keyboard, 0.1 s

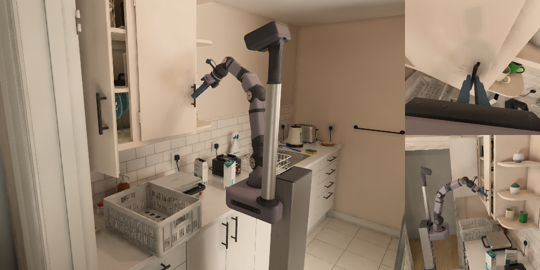R -44 127 1640, -66 64 39, 51 -1 86, 12. Camera 782, 0 21 98, 100 0 0

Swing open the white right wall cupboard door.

> d10 f1 s16 q2 x12
